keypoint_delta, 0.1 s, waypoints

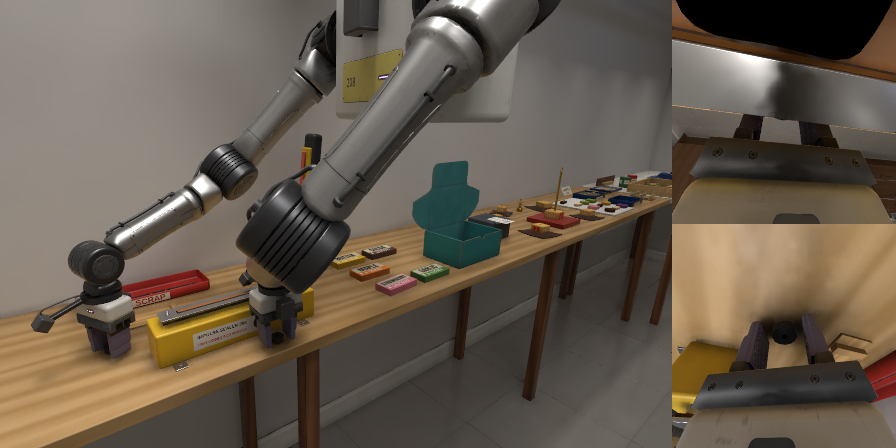R -439 442 676, 0 100 0, -91 0 41, 44. L -118 441 717, -1 100 0, 80 0 60, 44. Base. Camera 461, 0 27 96, 100 -1 0

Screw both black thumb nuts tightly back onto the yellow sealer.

R500503500500500500500500500 L499505501502500498501500498 B500500500
